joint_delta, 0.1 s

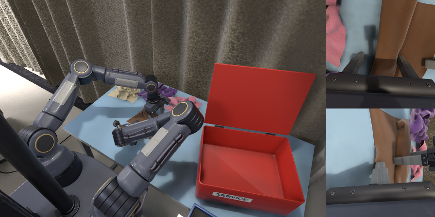R joints 3 65 41 129 -136 76 44, 437 -3 17, 73 10 -68, 69 -7 72, 0. L joints 5 70 47 72 -59 68 -44, 552 -16 18, -2 -17 -99, -99 10 0, 77. Torso joints 516. Base. Camera -66 -451 868, 59 38 -72, 54 -84 0

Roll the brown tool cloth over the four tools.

R501502499499501497499500 L497505499488500503494499 B500500500
